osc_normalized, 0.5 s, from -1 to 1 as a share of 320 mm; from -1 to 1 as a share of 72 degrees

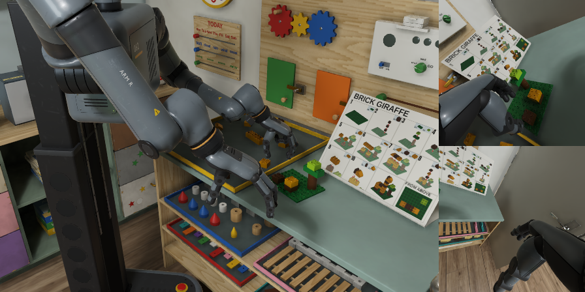R 395 -315 986, 0 0 -100, 100 0 0, 96, tips 17 -13 122, 29 106 123, 6 107 125, -18 107 121. L 487 207 812, 2 -2 -100, -99 -10 -1, 50, tips 17 -13 123, 27 -80 125, 6 -80 124, -13 -40 67. Base. Camera 438 -987 1464, -11 88 -47, 99 12 -1

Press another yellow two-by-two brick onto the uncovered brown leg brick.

[0.000, 0.000, 0.000, 0.000, 0.000, 0.000, -1.00, 0.000, 0.000, 0.000, 0.000, 0.000, 0.000, 0.000, 0.000, 0.000, 0.000, 0.000, 0.000, -0.082, 0.186, -0.078, -0.002, 0.001, 0.484, -0.05, 0.000, 0.000, 0.000, 0.000, 0.000, 0.000, 0.000, 0.000, 0.000, 0.000, 0.000, 0.000, 0.000, 0.000, 0.000]
